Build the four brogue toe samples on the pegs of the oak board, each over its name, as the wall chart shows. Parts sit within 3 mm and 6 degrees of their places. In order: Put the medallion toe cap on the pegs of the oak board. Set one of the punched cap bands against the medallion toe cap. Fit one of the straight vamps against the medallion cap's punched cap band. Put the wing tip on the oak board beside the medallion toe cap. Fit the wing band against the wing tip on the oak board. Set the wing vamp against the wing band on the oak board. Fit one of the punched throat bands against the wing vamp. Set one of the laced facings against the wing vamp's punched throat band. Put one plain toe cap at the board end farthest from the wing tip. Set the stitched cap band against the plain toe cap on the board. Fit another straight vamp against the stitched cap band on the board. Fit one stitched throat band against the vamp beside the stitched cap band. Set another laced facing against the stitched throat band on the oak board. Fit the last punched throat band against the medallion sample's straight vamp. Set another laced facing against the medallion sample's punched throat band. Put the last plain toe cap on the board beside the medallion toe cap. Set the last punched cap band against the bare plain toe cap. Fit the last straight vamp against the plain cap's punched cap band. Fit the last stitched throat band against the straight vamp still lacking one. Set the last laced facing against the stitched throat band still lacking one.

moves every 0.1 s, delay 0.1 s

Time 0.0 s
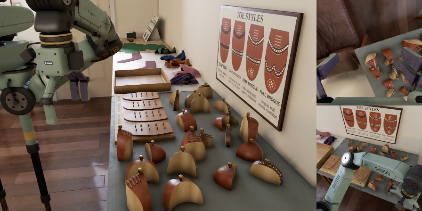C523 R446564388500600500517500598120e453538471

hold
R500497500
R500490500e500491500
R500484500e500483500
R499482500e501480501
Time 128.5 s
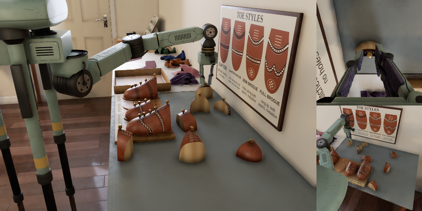C523 R556607573500600500401500485026e468560561

hold
hold
hold
hold
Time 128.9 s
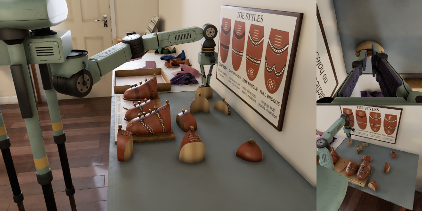C523 R556607573500600500401500485010e468560561

hold
hold
hold
R498494498500501500500
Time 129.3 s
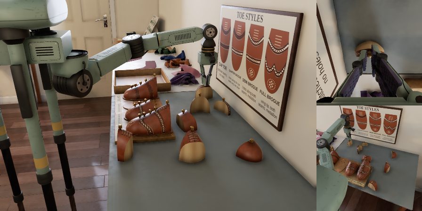C523 R556607573500600500401500485009e468560561

R494484495500504500500
R484476486500511500500
R471477475500520500500
R461481465500526500500
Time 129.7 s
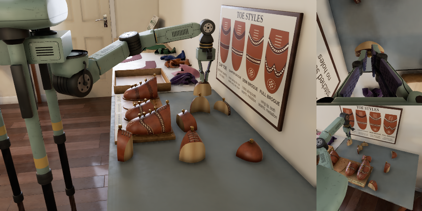C523 R552600569500600500400500496009e465557562

R456484461499529501500
R455485459499531502500
R455485460499531502500
R455485459499531501500
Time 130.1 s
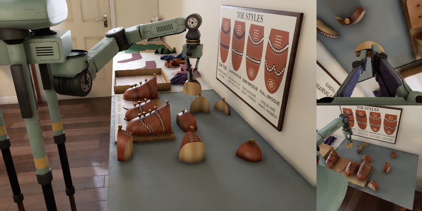C523 R534594553501600501407500537009e449553569

R455485460499531501500e469487505
R454486459499531501500e471484502
R454486459499531501500e476490502
R455486460499531501500
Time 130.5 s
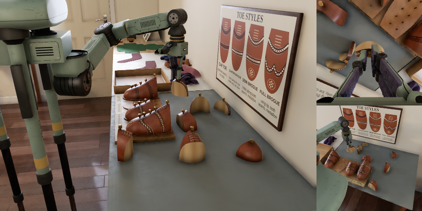C523 R515587536501600501432500574009e436548572

R455486460499531502500
R457489461499529502500e490501502
R461495465500527501500e486491499
R471509474499520501500e487495500
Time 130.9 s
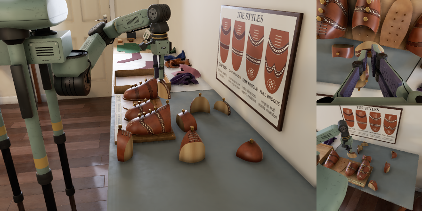C523 R496582520501600501469500595009e429548573

R483526484499512501500e493508504
R493534493499506501500e498516506
R498531498
R499519499
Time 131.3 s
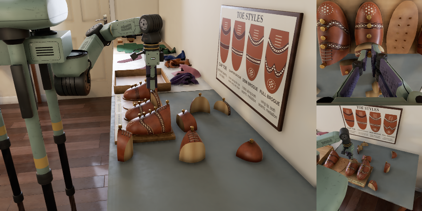C523 R490593514500600500485500599009e426549574

R500508499
hold
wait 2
R499500500500499500500
R498502500500498500500
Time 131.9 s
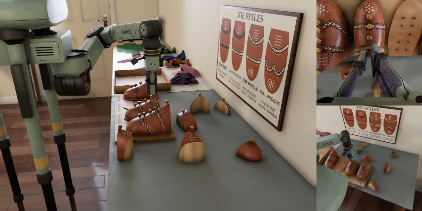C523 R490596514500600500485500599009e426552575

R498504499500498500500
R499505499
R500506500
R500506500
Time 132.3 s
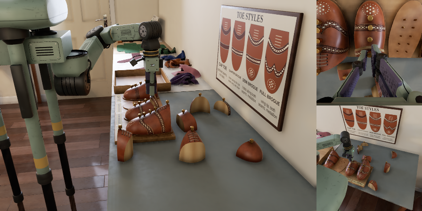C523 R489598513500600500483500599009e425552575

R500506500
R500506500
R500504500
R500502500
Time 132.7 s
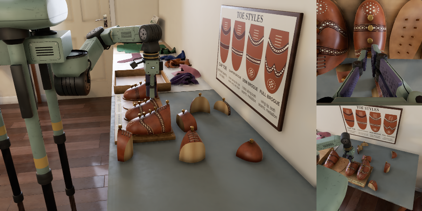C523 R489600513500600500483500599009e425554575

hold
hold
R500500500500500500517
hold
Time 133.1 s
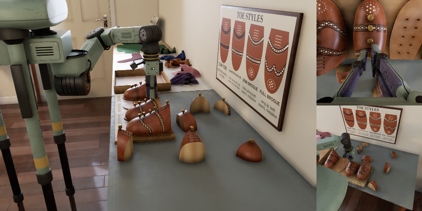C523 R489601513500600500483500599009e425554575

hold
hold
R500499500
R501491497500498500500
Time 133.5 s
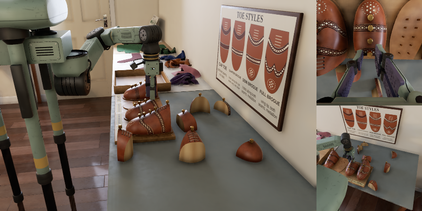C523 R489601513500600500483500599026e425554575

R504480492500494500500
R511476478500486500500
R518477462500477500500
R523483451500471500500e550474477
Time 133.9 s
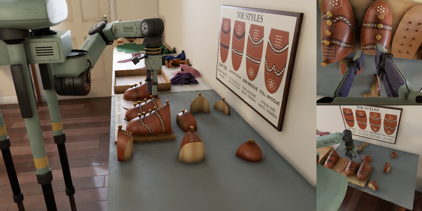C523 R492593507500600500469500595026e429548573

R526487446500467499500e560488476
R527493445500466499500e564497473
R527497445500466499500e562500469
R528500444499465499500e560504464
